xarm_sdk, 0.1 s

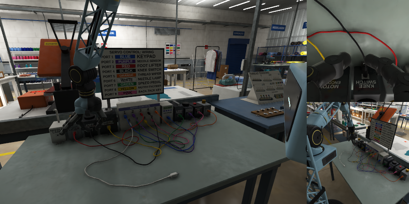R 857 94 113, 16 -9 -98, 56 83 1, 21, tips 0 -23 175, 30 125 156, 0 21 178, -30 125 157. Camera 196 412 451, 61 -73 -30, -77 -64 -1
arm.set_servo_cartesian([856.9, 93.6, 113.0, 179.2, 10.6, 145.8])
arm.set_gripper_position(117)
arm.move_thumb(0.0, -23.2, 175.4)
arm.move_index(30.3, 125.2, 156.5)
arm.move_middle(0.0, 21.1, 177.8)
arm.move_ring(-30.3, 124.9, 156.8)

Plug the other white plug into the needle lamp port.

arm.set_servo_cartesian([790.5, 85.9, 115.8, 179.5, 10.0, 133.9])
arm.set_gripper_position(132)
arm.move_thumb(0.0, -24.6, 175.5)
arm.move_index(30.3, 124.5, 156.3)
arm.move_middle(0.0, 22.4, 178.0)
arm.move_ring(-30.3, 124.6, 157.1)
